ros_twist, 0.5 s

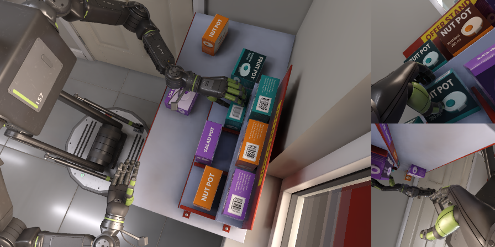R 394 -146 165, 14 82 56, -33 57 -75, 80, tips 15 -1 124, 21 93 125, 4 94 125, -12 95 122, -27 92 108. L 623 180 114, 77 0 -64, -64 2 -77, 58, tips 15 -9 124, 21 -82 125, 4 -83 125, -12 -83 122, -27 -85 109. Base. Camera 634 -223 1030, -15 30 -94, 95 31 -6

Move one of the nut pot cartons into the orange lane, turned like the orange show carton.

right_twist: {linear: {x: -0.001, y: 0.000, z: 0.000}, angular: {x: 0.00, y: 0.00, z: 0.00}}
right_gripper: {position: 0.080}
right_thumb: {thumb_x: 0.000, thumb_y: 0.000, thumb_z: 0.000}
right_index: {index_x: 0.000, index_y: 0.000, index_z: 0.000}
right_middle: {middle_x: 0.000, middle_y: 0.000, middle_z: 0.000}
right_ring: {ring_x: 0.000, ring_y: 0.000, ring_z: 0.000}
right_little: {little_x: 0.000, little_y: 0.000, little_z: 0.000}
left_twist: {linear: {x: -0.081, y: -0.063, z: 0.089}, angular: {x: -0.02, y: 0.22, z: -0.03}}
left_gripper: {position: 0.066}
left_thumb: {thumb_x: 0.000, thumb_y: 0.008, thumb_z: 0.001}
left_index: {index_x: 0.000, index_y: -0.013, index_z: 0.000}
left_middle: {middle_x: 0.000, middle_y: -0.011, middle_z: -0.001}
left_ring: {ring_x: 0.000, ring_y: -0.012, ring_z: 0.001}
left_little: {little_x: 0.001, little_y: -0.007, little_z: 0.001}
cmd_vel: {linear: {x: 0.000, y: 0.000}, angular: {z: 0.000}}
